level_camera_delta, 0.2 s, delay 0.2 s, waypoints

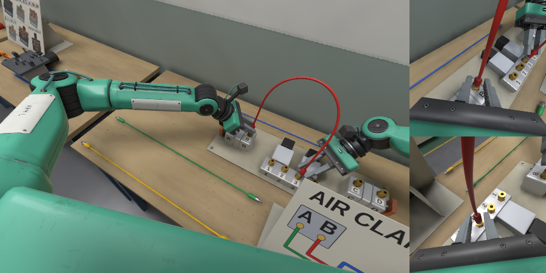R 312 537 272, -74 64 -20, -27 -1 96, 25. L 160 513 426, 76 65 5, 6 1 -100, 25. Base. Camera 622, 0 80 60, 100 0 0

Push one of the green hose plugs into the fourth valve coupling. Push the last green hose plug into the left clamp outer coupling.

R504500500501500500500 L497500501500500501500 B501500500
